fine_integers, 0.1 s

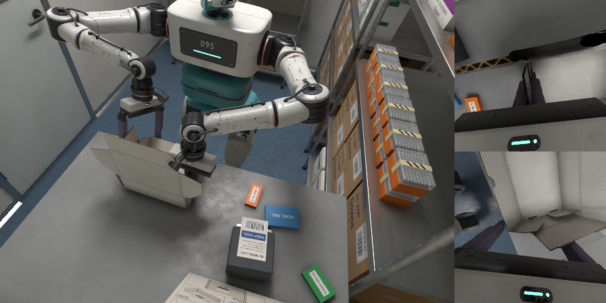R 418 -123 73, 32 1 -95, 90 -32 30, 128. L 513 112 46, 14 0 -99, 3 -100 0, 5. Base. Camera 906 330 786, -62 -18 -77, -36 93 7
41774,-12336,7338,23774,17178,3988,12800,51339,11203,4589,-31308,-490,-2222,548,0,0,0

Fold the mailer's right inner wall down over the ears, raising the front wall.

43159,-11809,8469,23630,16935,4379,9816,51145,11043,4567,-31313,-232,-2192,54,-11,-4,-3
